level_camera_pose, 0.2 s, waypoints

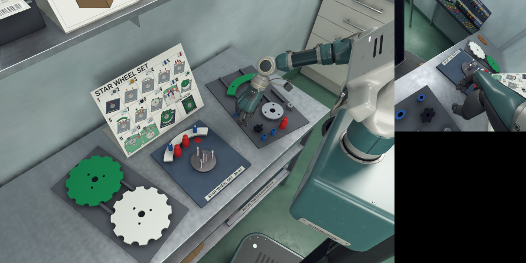R 206 930 749, 0 100 0, -64 0 -77, 33, tips 15 23 124, 24 71 126, 6 71 125, -10 40 66, -21 39 60. Base. Camera 1812, 0 80 59, 100 -1 0
R552732437500600500436500423033t500500500i500500500m500500500r500500500l500500500 B500500500

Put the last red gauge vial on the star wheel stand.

R565733440500600500447500415034l500500499
